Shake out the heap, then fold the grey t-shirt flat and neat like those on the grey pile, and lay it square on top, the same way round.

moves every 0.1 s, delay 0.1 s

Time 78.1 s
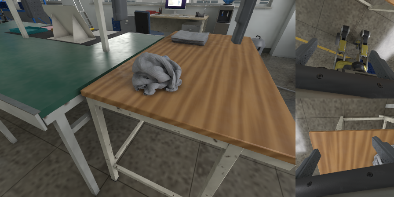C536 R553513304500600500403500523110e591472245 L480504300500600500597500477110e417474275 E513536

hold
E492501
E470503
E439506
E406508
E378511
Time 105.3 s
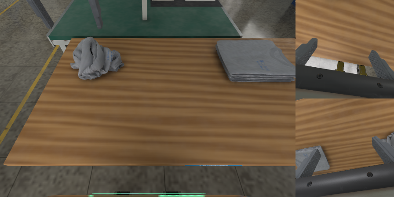C556 R533506318500600500400500500110e585465269 L458547338500599512600500500110e407487283 E500555

L496535529503499500500
L496535528503500500500
L496535528503500500500
L497535529503500500500e510518516
L497535529503500500500e512518516
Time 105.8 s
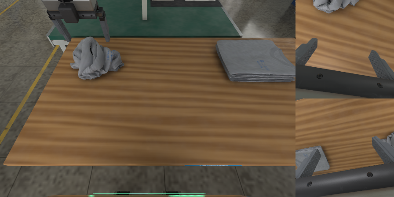C556 R533506318500600500400500500110e585465269 L456566354499599517600500501110e411497292 E500555

L496535529503500500500e512520515
L496535529503500500500
L496534529503500500500e510531515
L497534529503500500500
L496534527503500500500
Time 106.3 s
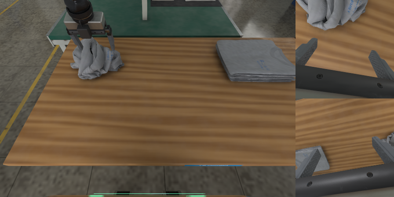C556 R533506318500600500400500500110e585465269 L454585369499598521600500501110e418511301 E500555

L497528523
L498519516502500500500
L499509509
L500503503
hold
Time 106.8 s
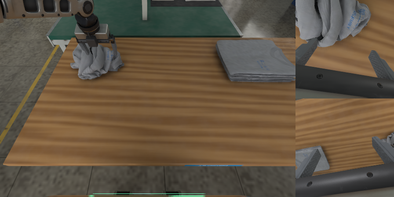C556 R533506318500600500400500500110e585465269 L453596378499597524600500501110e423520304 E500555

hold
L504503501502500500460
L509508501505500500460
L514514501508500500460
L517518502509500500500
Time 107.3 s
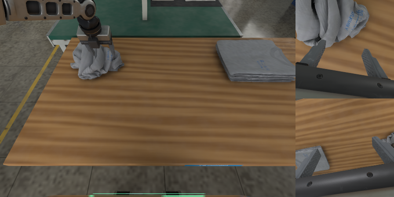C556 R533506318500600500400500500110e585465269 L455598378499596529600500501056e423520304 E500555

L517520503510500500500e504510502
L515520503510500499500e502511501
L511521502510500499500e499513500
L507521502510500500500e499517499
L504522503507500500500
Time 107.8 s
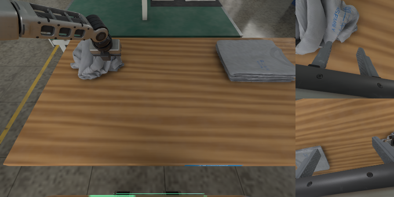C556 R533506318500600500400500500110e585465269 L462608380500590544600500501053e424525305 E500555

L502522507504500500500
L500523511
L499523514
L500519514
L500514511
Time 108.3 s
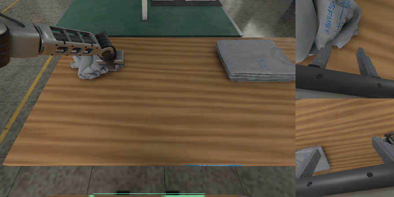C556 R533506318500600500400500500110e585465269 L463621385500587550600500501053e431537305 E500555

L500508506
hold
hold
hold
hold
hold
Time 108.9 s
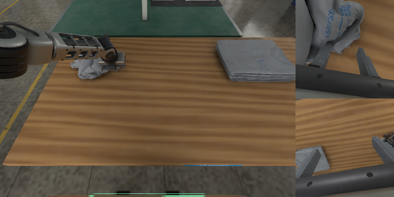C556 R533506318500600500400500500110e585465269 L463623387499586550600500501053e432540305 E500555

hold
L500501500
L500501501
hold
L501501500
hold
L500502500
hold
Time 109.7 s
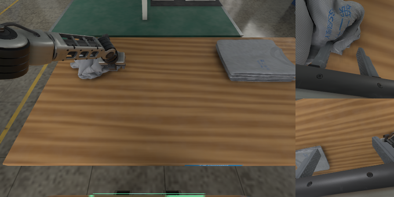C556 R533506318500600500400500500110e585465269 L463624387499586550600500501053e433540305 E500555

hold
hold
L500499501500500500460
L500500501500500500460
L500500500500500500460
L500500500500500500477
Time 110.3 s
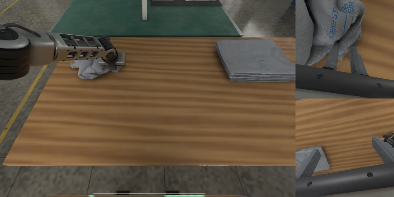C556 R533506318500600500400500500110e585465269 L464624387500587550600500501013e433540305 E500555

hold
L500500500
hold
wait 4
L499499499500500500540
L499498499500500500540
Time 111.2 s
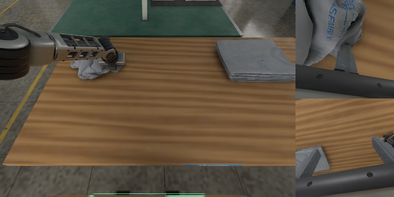C556 R533506318500600500400500500110e585465269 L463624387499587550600500501000e433540305 E500555

L499498499500500500540
L500498499500499500540
L499499499500499500540
L500499500500500500540
L500500500500500500516
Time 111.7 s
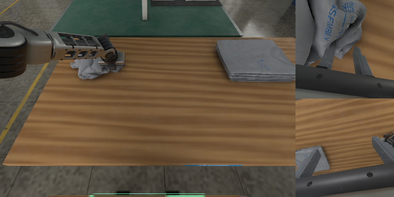C556 R533506318500600500400500500110e585465269 L463623387499586550600500502046e432539305 E500555

L500500500
hold
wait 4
L500502500
L500504501
L500505501
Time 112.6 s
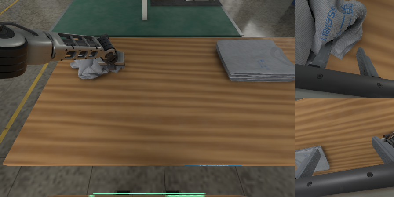C556 R533506318500600500400500500110e585465269 L463624387499586550600500502052e432540305 E500555

L500505501
L500505500499501500500
L500505500
L500505501
L500505501
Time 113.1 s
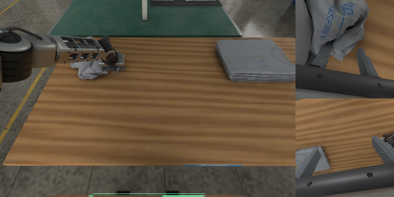C556 R533506318500600500400500500110e585465269 L463626388499587550600500501053e434542305 E500555

L500500500
hold
L500501500
hold
hold
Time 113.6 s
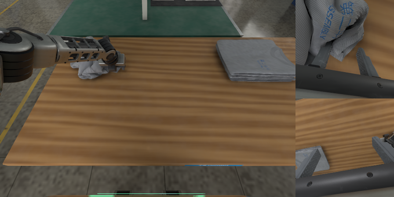C556 R533506318500600500400500500110e585465269 L463626387499587550600500501053e434542305 E500555

hold
L500501500500500500460
L500501500500500499460
L500501499500500499460
L501501499500500500491
L501502500500500500495
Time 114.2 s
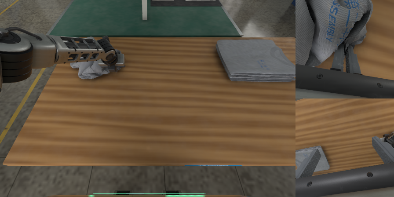C556 R533506318500600500400500500110e585465269 L463626387499587550600500501007e433542305 E500555

L501503501
L500504501
L500504501
hold
hold
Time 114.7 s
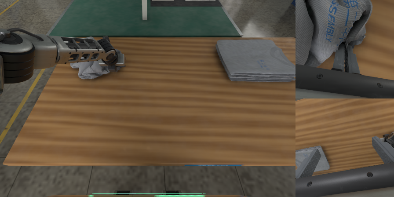C556 R533506318500600500400500500110e585465269 L463626388500587550600500501004e434543305 E500555

hold
hold
hold
L500505500
hold
L500504500
hold
L500505500
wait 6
L500504499
hold
hold
L500503500
L500495499500500500500
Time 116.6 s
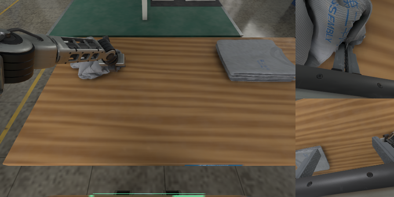C556 R533506318500600500400500500110e585465269 L463626388500587550600500501004e434543305 E500555

L501484499501500500500
L501468499503500500500
L502457498503500500500
L502453497503500500500e483467499
L502454497503500500500e485467498
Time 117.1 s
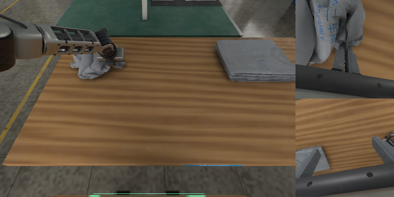C556 R533506318500600500400500500110e585465269 L464612387500585553600499501004e426530305 E500555

L502455497504500500500e486471496
L503455496504501500500e487473495
L504454496505501500500e489472494
L505455496506501500500
L506455495506501500500
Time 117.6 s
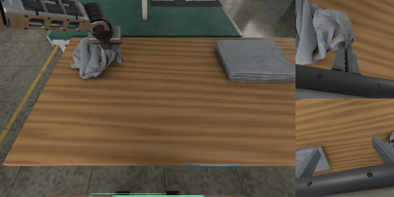C556 R533506318500600500400500500110e585465269 L465587385500580560600500500004e419515302 E500555

L507455494506502500500
L507455494506502500500e492477491
L508455493506502500500e494477491
L509455493506501500500e495479491
L509455493506501500500e496480491
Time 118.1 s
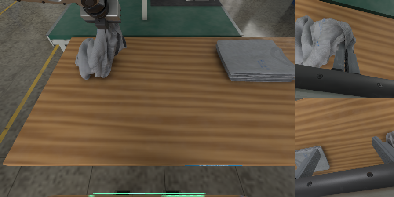C556 R533506318500600500400500500110e585465269 L469563381502573569600500497004e415504297 E500555

L509455493506502500500e497480491
L509455492506502500500e497481490
L509455492506501500500e498482490
L509455492506501499500e499482490
L509454492506502499500e499482490
